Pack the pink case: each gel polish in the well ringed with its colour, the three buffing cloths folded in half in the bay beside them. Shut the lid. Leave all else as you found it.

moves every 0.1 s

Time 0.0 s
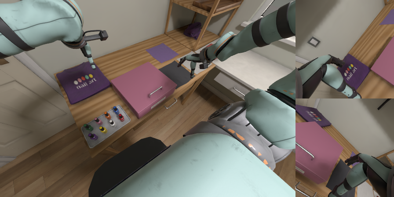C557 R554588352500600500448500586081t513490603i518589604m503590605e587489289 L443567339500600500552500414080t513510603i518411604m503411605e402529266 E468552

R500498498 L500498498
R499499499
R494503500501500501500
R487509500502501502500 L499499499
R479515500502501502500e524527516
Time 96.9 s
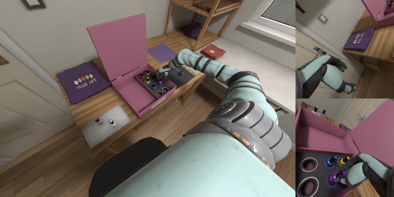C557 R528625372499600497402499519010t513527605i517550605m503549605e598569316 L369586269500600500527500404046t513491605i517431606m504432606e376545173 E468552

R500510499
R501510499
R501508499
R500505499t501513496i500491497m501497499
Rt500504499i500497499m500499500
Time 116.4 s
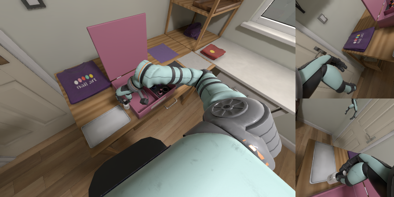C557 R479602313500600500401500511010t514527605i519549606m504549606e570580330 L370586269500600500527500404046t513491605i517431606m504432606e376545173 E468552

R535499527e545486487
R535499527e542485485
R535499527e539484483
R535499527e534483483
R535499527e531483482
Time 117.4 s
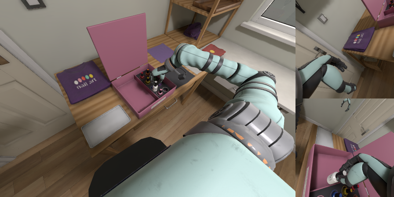C557 R517602343500600500401500511010t514527605i519549606m504549606e606563310 L369586269500600500527500404046t513491605i517431606m504432606e376545173 E468552

R535499526e510495489
R535500526e507499491
R533507525e504505493
R529515523
R521523516
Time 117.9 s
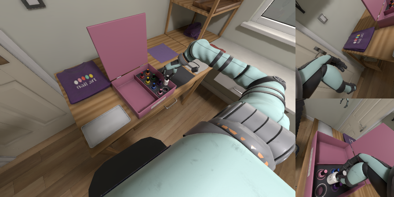C557 R535605358499600500401499511010t513527605i519549606m504549606e609564305 L369586269500600500527500404046t513491605i517431606m504432606e376545173 E468552

R511528507
R504526502
R501521500
R500516499
R500511499
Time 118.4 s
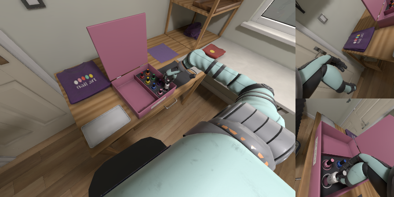C557 R539619360500600500401500511010t513527605i519549606m504549606e608573303 L370586269500600500527500404046t513491605i517431606m504432606e376545173 E468552

R500505499
hold
hold
R502500498500500502500
R503502498500500503500
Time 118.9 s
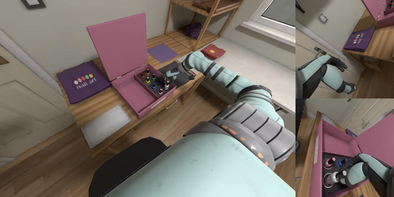C557 R539621360499600500401499511010t513527605i519549606m504549606e608574303 L370586269500600500527500404046t513491605i517431606m504432606e376545173 E468552

R502505498
R500506499
R500508499
R500510499
R501511499
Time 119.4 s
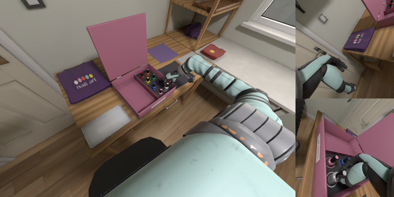C557 R539625359497600500401497511010t513527605i519549606m504549606e607578301 L369586269500600500527500404046t513491605i517431606m504432606e376545173 E468552

R501510499
R500508499
R500505499t502513496i498490496m500496498
Rt500504499i499497499m500498499
Rt500499500i500501500m500501500
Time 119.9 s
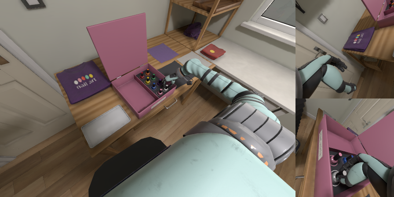C557 R539630359497600500401497511011t513526605i518550606m504549605e606580301 L369586269500600500527500404046t513491605i517431606m504432606e376545173 E468552

R501499499t500499500
Rt500499500i501502500m500502500
Rt500498500i500502500m500503500
Rt500495500i500507500m500507500
Rt500494500i499508499m500507500
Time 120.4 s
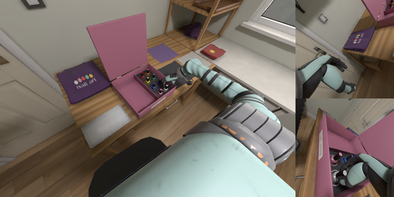C557 R539630359498600500401498511018t513523605i519554606m504554606e606580301 L369586269500600500527500404046t513491605i517431606m504432606e376545173 E468552

Rt500497500i499505499
hold
hold
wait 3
R500494499
R500488499
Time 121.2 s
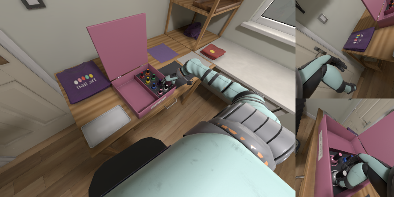C557 R539629359498600500401498511026t513520605i518559605m503559606e606580301 L369586269500600500527500404046t513491605i517431606m504432606e376545173 E468552

R500483499
R500478499
R500472499
R500468498t500499500i500501500m500501500
R499468493500498500500
